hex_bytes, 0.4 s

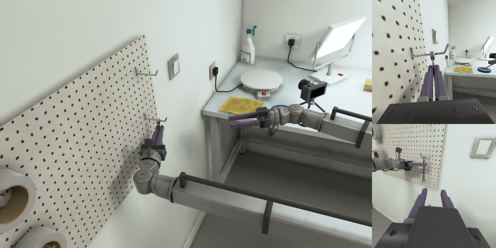R 129 668 926, -100 7 -1, -1 0 100, 36. L -143 630 858, 13 -9 99, 99 0 -13, 4. Camera 1765, -4 58 81, 100 7 0

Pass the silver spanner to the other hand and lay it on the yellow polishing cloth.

8007FF8018008008008CD8268707F3773831746FFF
